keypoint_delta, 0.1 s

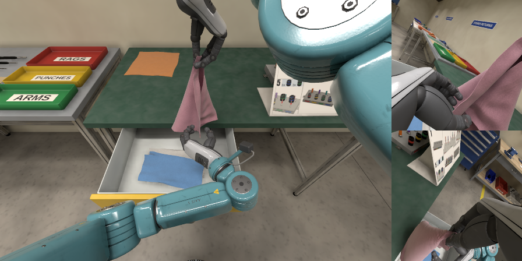R 8 194 392, -24 97 4, 95 25 -17, 0, tips 17 41 126, 22 52 126, 5 45 125. L 11 389 343, 7 22 97, 100 2 -8, 30, tips 15 -25 124, 21 -70 125, 4 -69 125. Base. Head 0 49. Camera 1311, 0 75 66, 100 0 0

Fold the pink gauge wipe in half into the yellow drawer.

Rt502534484i496476489m500492495 L501501502495500501503500501t500498500i500502500m500501500
